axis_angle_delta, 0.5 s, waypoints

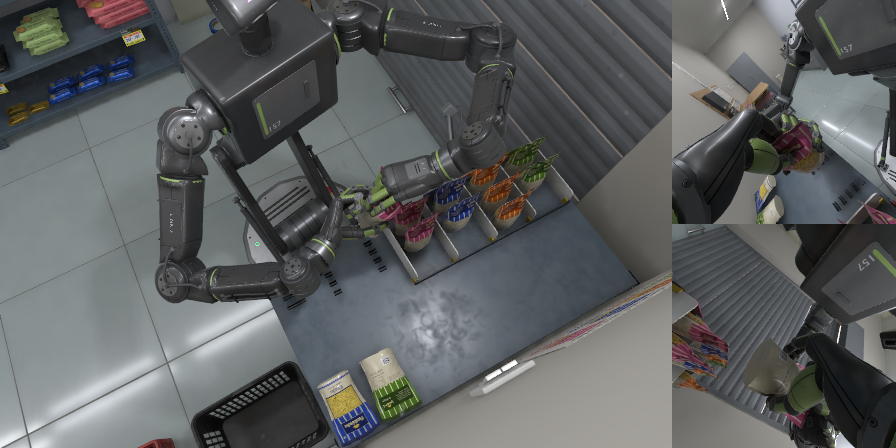R 394 -1 253, 38 92 -7, -92 38 -3, 61, tips 15 9 125, 24 85 126, 6 85 126, -10 41 65, -22 39 59. L 402 16 303, -11 -31 -94, 47 82 -32, 5, tips 18 -37 125, 21 -58 126, 4 -56 125, -13 -86 122, -28 -88 109. Base. Camera 686 -301 1170, -32 21 -92, 64 77 -4

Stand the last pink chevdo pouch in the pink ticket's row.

right position: 0.0 0.0 0.0; rotation: -0.89 0.09 -0.44 0.4; gripper: 6.5; thumb: -0.1 -0.3 0.0; index: 0.0 0.3 0.1; middle: 0.0 0.3 0.0; little: 0.0 0.0 0.0
left position: 0.0 0.0 0.0; rotation: 0.75 0.17 0.64 0.5; gripper: 0.0; thumb: 0.0 -0.4 -0.1; index: 0.0 0.5 -0.1; middle: 0.0 0.4 -0.1; ring: 0.0 0.0 0.0; little: 0.0 0.0 0.0
base: 0.0 0.0 0.0
